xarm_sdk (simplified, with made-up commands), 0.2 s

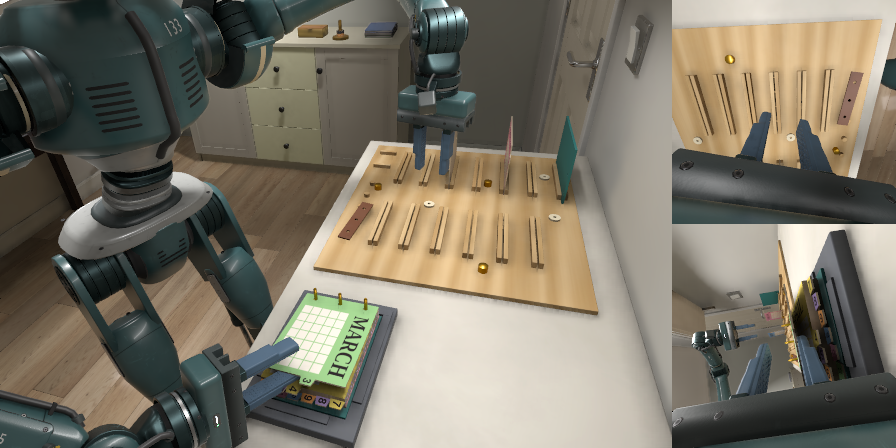R 471 -112 72, 19 97 -13, 5 -14 -99, 33. L 443 281 165, 1 -1 -100, -99 -11 -1, 32. Base. Camera 768 -346 521, -54 62 -56, 78 63 -6
right.set_servo_cartesian([470.7, -112.2, 72.3, -97.5, -4.4, -10.4])
right.set_gripper_position(252)
left.set_servo_cartesian([442.9, 281.4, 164.7, -179.7, -0.7, -83.9])
left.set_gripper_position(249)
base.move(0.0, 0.0, 0.0)

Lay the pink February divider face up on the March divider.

right.set_servo_cartesian([471.8, -123.2, 72.3, -97.5, -4.4, -10.4])
left.set_servo_cartesian([445.6, 346.9, 166.7, -179.7, -0.2, -79.9])
base.move(0.0, 0.1, 0.0)
